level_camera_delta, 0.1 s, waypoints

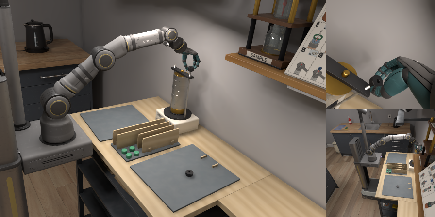R 172 466 1430, 17 98 7, 91 -19 38, 25, tips 12 20 104, 20 56 105, 5 57 105. Base. Camera 1663, 4 44 90, 100 -8 0

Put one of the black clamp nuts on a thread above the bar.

R501503500500500500486t502520494i498490497m500491497 B500500500
